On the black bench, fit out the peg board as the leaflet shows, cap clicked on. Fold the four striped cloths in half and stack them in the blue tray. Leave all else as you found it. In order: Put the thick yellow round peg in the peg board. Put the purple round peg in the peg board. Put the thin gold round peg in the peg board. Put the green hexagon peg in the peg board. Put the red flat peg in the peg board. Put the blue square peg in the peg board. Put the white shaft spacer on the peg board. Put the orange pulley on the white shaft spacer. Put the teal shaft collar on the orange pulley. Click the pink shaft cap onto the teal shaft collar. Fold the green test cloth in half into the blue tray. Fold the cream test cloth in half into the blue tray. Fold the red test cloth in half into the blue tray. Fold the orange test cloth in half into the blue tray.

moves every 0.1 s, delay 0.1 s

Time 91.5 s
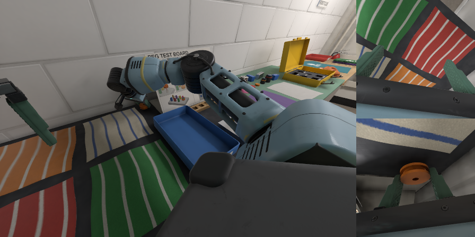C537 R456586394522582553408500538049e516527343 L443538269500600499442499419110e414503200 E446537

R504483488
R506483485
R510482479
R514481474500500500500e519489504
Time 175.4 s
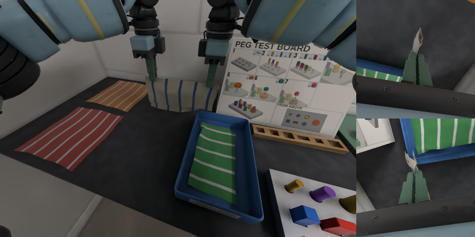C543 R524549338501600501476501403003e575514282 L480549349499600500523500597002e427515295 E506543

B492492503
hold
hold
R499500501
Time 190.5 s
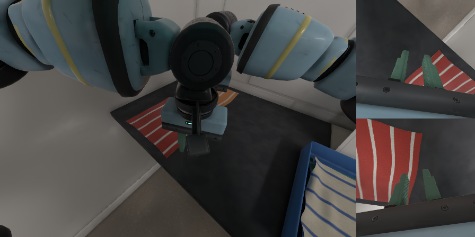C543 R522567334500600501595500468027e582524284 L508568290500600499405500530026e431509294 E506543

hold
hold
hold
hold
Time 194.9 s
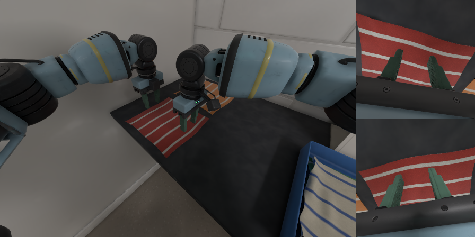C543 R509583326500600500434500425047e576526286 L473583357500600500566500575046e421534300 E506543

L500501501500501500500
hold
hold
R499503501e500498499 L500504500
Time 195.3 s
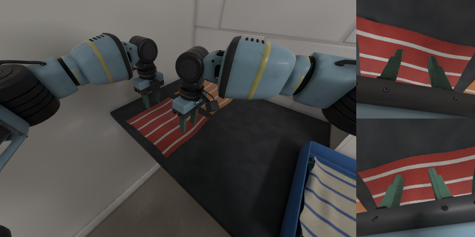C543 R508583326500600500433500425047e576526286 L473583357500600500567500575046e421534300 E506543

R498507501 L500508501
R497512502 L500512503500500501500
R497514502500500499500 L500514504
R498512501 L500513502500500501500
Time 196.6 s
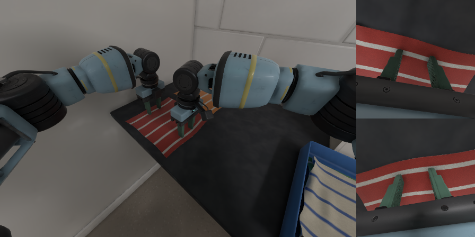C543 R507591327501600500433501425047e574530288 L473592358499600500567501575046e422538300 E506543

hold
R500502500500500500494 L500502500500500500494
L500502500500500500494
R500502500500500500494 L499502500500500500494
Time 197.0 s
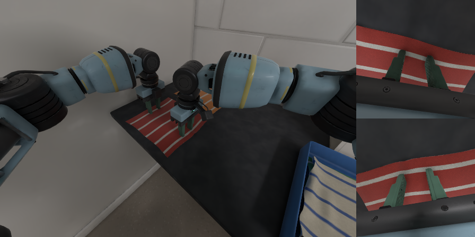C543 R507591327501600500433501425037e574530288 L473592359499600500567501575035e423538300 E506543

L499502500500500501494
R501502501500500500494 L499502500500500501494
L500502500500500500494
R501502500500500500494 L500502500499500500494
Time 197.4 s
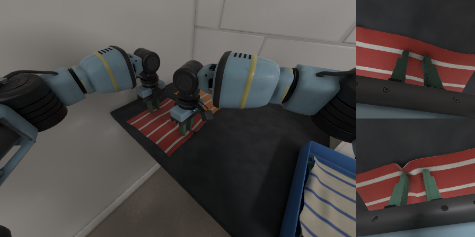C543 R507591327501600500434501425027e574530288 L473592358499600500567501575024e423538300 E506543

L500502500499500500494
R500502500500500500494 L500502500500500500494
L499502500500500500494
R500502500500500500494 L499502500500500500494
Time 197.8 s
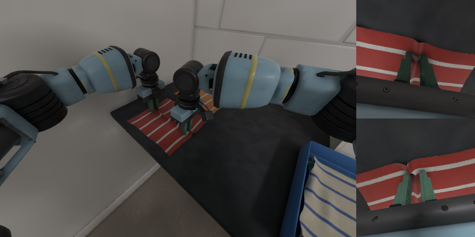C543 R507591327501600501434501425016e574530288 L473592358499600500567501575013e423539300 E506543

hold
R501502501500500499497 L500502500500500501497
hold
R501502500500500500497 L500502500499500500497
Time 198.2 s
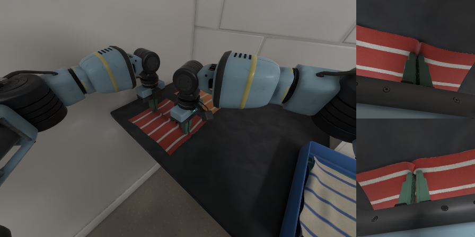C543 R507591327501600501434501425005e574530288 L473592358498600500567501575003e423538300 E506543

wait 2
L500502500500500500504
hold
R501502501499500500504
hold
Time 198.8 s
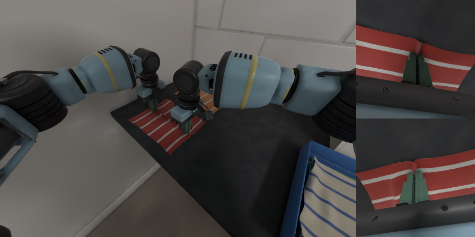C543 R507591327500600500434500425003e574530288 L473592358499600500567501575002e423539300 E506543

hold
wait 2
R500499500 L500498500
R500495500 L500494500
R500488500 L500488500
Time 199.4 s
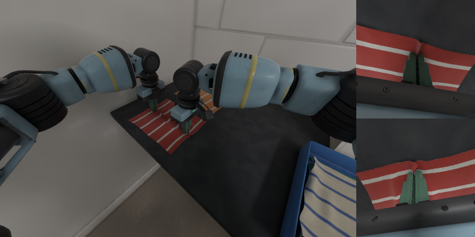C543 R507591326501600500434500425003e574529287 L473591358499600500567501575002e423538300 E506543

R500483500 L500483500e501488499
R500482500e498488498 L500482500
R500483500 L500482500
R500482500 L500482500
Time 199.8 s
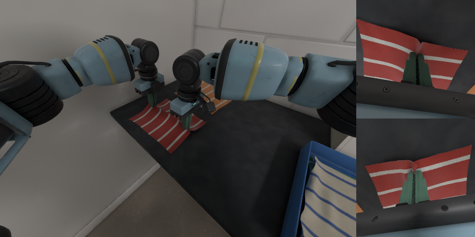C543 R507583326501600500434500425003e573524286 L473583358499600500567501575002e423533300 E506543

R500482500 L500482500
R500482500 L500483499
R500483500 L500482500
R500482500 L500482500
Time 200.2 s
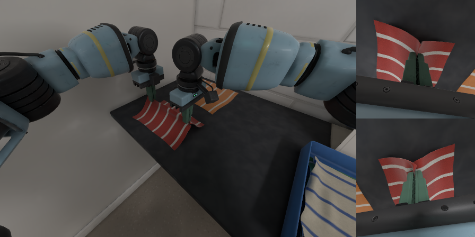C543 R507575326501600500434500425003e573521286 L473575358499600500567501575002e424530299 E506543

R500482500 L500483500
R500483500 L500483500
R500483500e497488497 L500483500
R500483500 L501483500
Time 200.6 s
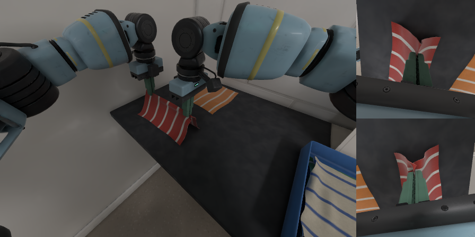C543 R507568326501600500434500425003e572518285 L473568358499600500567501575002e426526299 E506543

R500483500 L500482500
R500483500 L500483500
R499482500 L500483500
R500482500 L500483499
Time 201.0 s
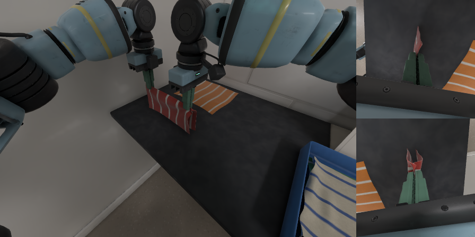C543 R507560327501600500434500425003e571514284 L474561358499600500567501575002e428523299 E506543

R500482500 L500482499
R500482500 L500482500
R500483500 L501482500
R500483500 L501483500e509487497
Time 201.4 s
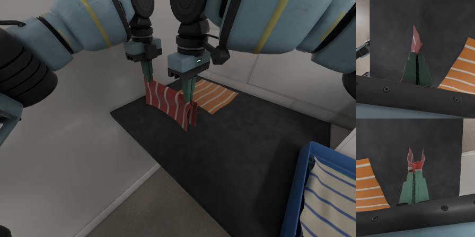C543 R507553327501600500434500425003e569511283 L474553358499600500567501575002e431519298 E506543

R500483500 L500484500
R500486500 L499486500
R500491500 L500490500
R500496500 L500495500
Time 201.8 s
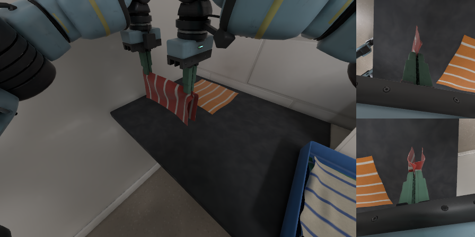C543 R507547327501600500434500425003e568509282 L474547358499600500566501575002e434515297 E506543

hold
L500500500
hold
hold
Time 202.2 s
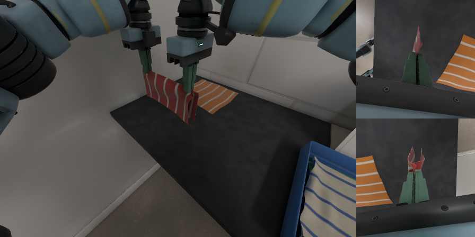C543 R507546326501600500434500425003e568509282 L474547358499600500567501575002e434515296 E506543

hold
hold
hold
hold
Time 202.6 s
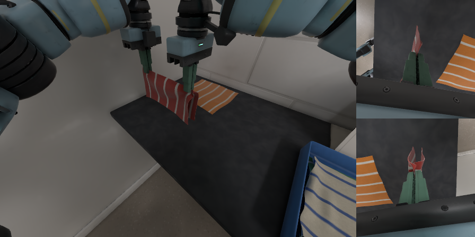C543 R507546327501600500433500425003e568509282 L474547358499600500567501575002e434515297 E506543

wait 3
B499499497
B498495488
B495488473
R502499500 B492481457
B489476443
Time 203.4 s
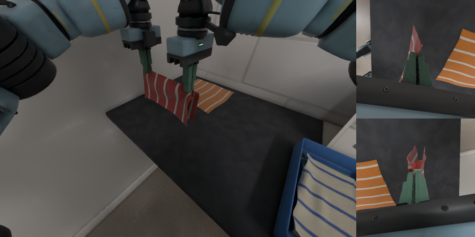C543 R507546326501600500433501425003e571509279 L474547358499600500567501575002e438515297 E506543

B487472435
B485471430
B485471430
B487472433
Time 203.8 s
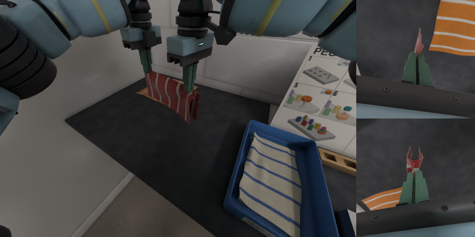C543 R507546327501600500433500425003e571509279 L474547358498600499566501575002e438515297 E506543

B489475441
B491480452
B493486467
B496493483
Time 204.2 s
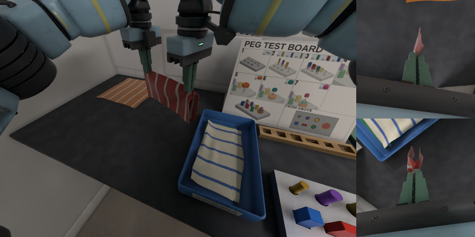C543 R507546327500600500434500425003e568509281 L474547358498600500566502575002e435515297 E506543

hold
R498501501500500499500
hold
hold
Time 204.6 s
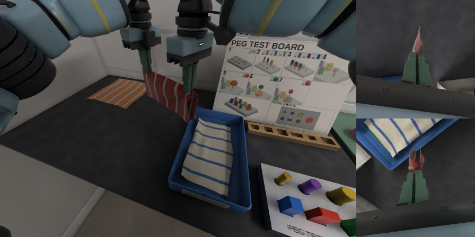C543 R507546327501600500434501425003e567509282 L474547358499600500566501575002e434515296 E506543

hold
hold
hold
hold
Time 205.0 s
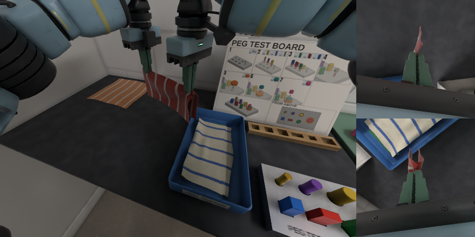C543 R507546327501600500434501425003e567509282 L474547358499600500566501575002e434515297 E506543

hold
hold
hold
hold
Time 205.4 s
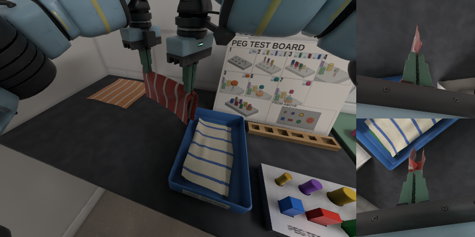C543 R507546327501600500434501425003e567509282 L474547358499600500566501575002e434515297 E506543

hold
hold
hold
hold
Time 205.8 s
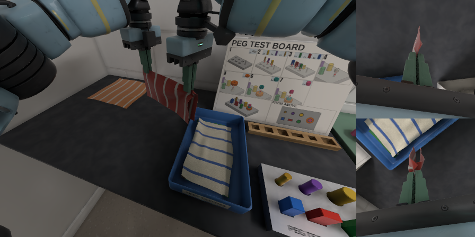C543 R507546327501600500434501425003e567509282 L474547358499600500566501575002e434515297 E506543

hold
hold
hold
hold
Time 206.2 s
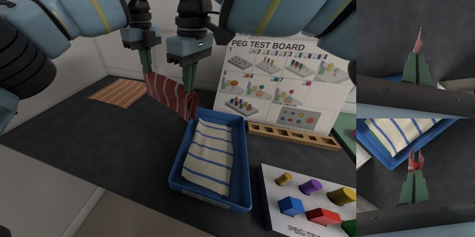C543 R507546327501600500434501425003e567509282 L474547358499600500566501575002e434515297 E506543

R501500500500499500500 L500500498500499500500
R503500500500497500500 L500500496500497500500
R505500500500494500500 L499500494500494500500
R508500501500492500500 L499500490500492500500
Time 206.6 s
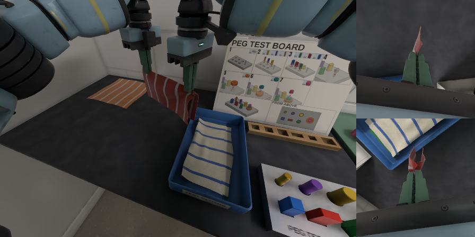C543 R508546327501600500436501423003e568509282 L474547357499600500564501577002e432515296 E506543

R510500501500489500500 L499500486500489500500
R512500501500486500500 L499500483499486500500
R513500502500484500500 L500500480499484500500
R513500502500483500500 L501500479500483500500
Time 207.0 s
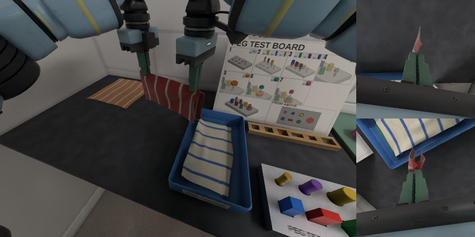C543 R512546327501600500451501413003e573510282 L473547351498600499549501587002e424515296 E506543

R512500502500483500500 L501500478500483500500
R512500503500483500500e509500498 L501500478499483499500e485495496
R511500504500483500500 L503500478499483499500e486495495
R510500504501483500500 L504500478499483500500
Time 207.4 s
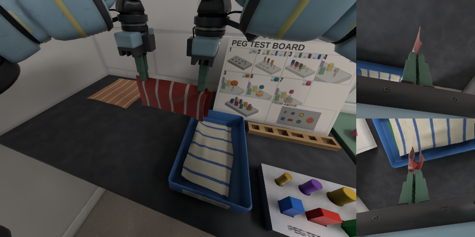C543 R517546328501600500475500403003e576511281 L474547341499600499526501597002e417514294 E506543

R509500504501483500500 L505499478499483500500
R509500504500483500500 L505499478500483500500
R508500504500483500500 L506500477500483500500
R507500504500483500500 L507500477499483500500
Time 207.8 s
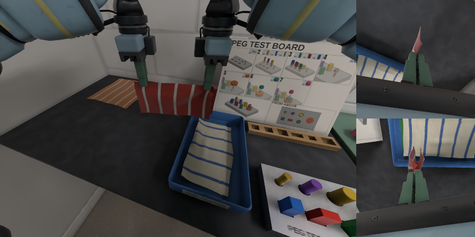C543 R521546330501600501500501400003e579513282 L476547332499600500501500600002e413513292 E506543

R506500504500483500500 L507500477499483500500
R505500504500483500500 L508500478500483500500
R504500503501483500500 L510500478500483500500e498493496
R503500503501483500500 L511500478499483500500e500491496
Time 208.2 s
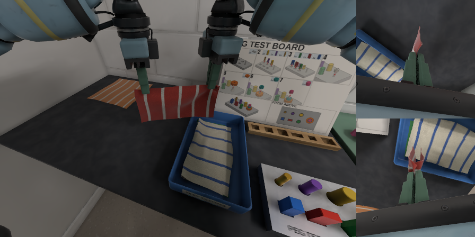C543 R524546332500600501526501403003e579514282 L479547322499600499475501597002e411511291 E506543

R502500503500483500500 L511500478499483500500
R501500503500483500500 L512500478500483499500
R501501503500484500500e499499500 L513500479500483500500
R500500502501483500500 L514500479499483500500
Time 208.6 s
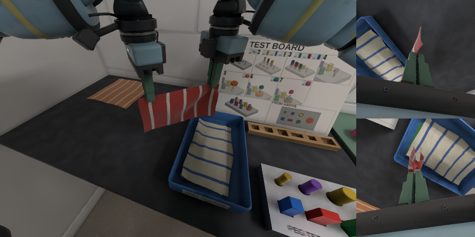C543 R524547333500600501549501413003e579515282 L484547312500600499451501587002e412508290 E506543

R499499501501483500500 L515500480499483500500
R499500501500483500500 L514500480500483500500
R498500501500483500500 L515500480500483500500
R498500501500483500500 L516500481500483499500
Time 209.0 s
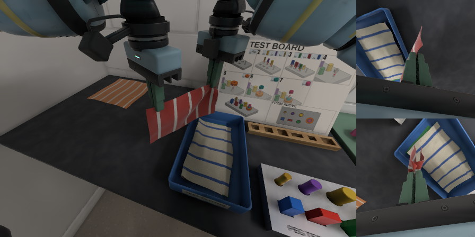C543 R524547334500600501569501428003e579515283 L490547304500600499431501572002e416505289 E506543

R497500500500483500500 L517500482499483499500e511488496
R496500499500483500500 L518500483499483500500e513488496
R496500498501484500500 L518499483500483500500e515495500
R496500498501484500500 L517500485500484500500e514502504
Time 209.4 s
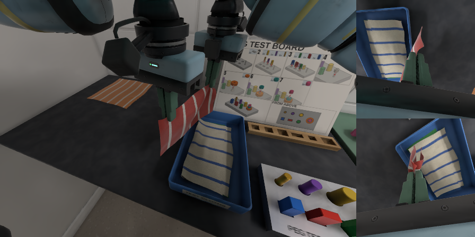C543 R523546334500600501585501448003e578516283 L498547296500600498415501552002e422501288 E506543

R496502498500486500500 L514502488500486500500e511501503
R495504499500489500500 L510504492500489500500
R495509500500492500500 L507508494500492499500
R495512500500494500500 L505512496500494499500
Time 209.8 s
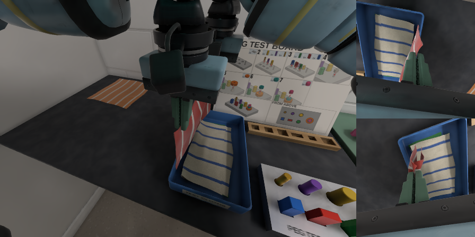C543 R521548333499600501594501465003e577517284 L503548291500600499406501535002e426501289 E506543

R496515501500496500500 L503516498500495500500
R496516502500496500500 L502516500500496500500
R497514501500497500500e501505501 L501513500500497500500
R497510501500498500500e500501500 L500510500
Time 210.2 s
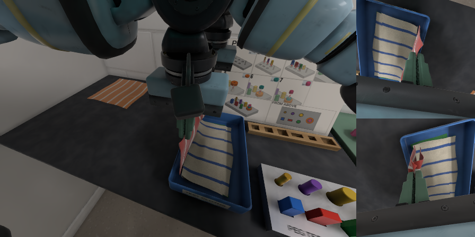C543 R519554333499600501596501471003e577520285 L504554290501600499404501529002e426503290 E506543

R499505500 L500505499500499500500
hold
L500500500
hold
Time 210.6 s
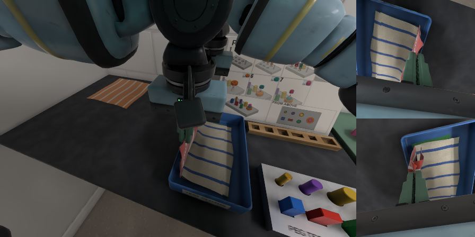C543 R519556333499600501596501472003e577520285 L505556290501600499404501527002e426503291 E506543

hold
hold
hold
hold
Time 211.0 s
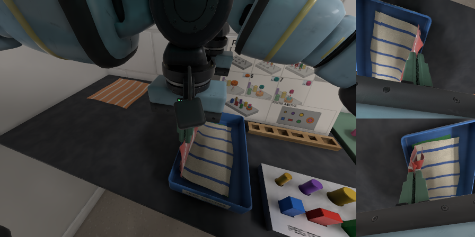C543 R519556333499600501596501472003e577520285 L504556290501600499404501527002e426504291 E506543

hold
hold
R500503500 L501503500
R501506500 L502506500
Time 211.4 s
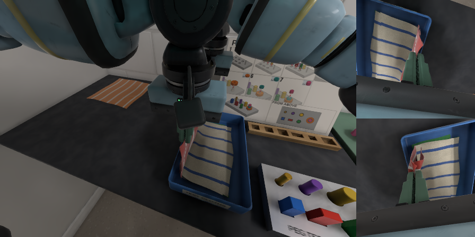C543 R519556333499600501596501472003e577520285 L505556290501600499404501527002e426504291 E506543

R503509500 L503509499
R504510499 L504510498499500500500
R506509498 L506509498
R507508497 L508508498
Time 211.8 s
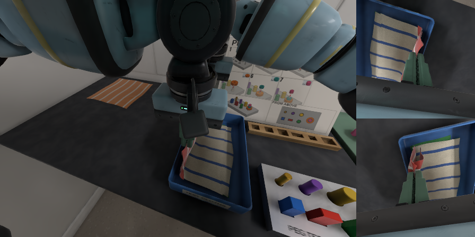C543 R520560333499600501596501472003e580523285 L506560289501600498404501528002e428506292 E506543

R508507497 L509507497e509498500
R509506497 L509506497
R510505497 L509505497
R510505497 L509505497
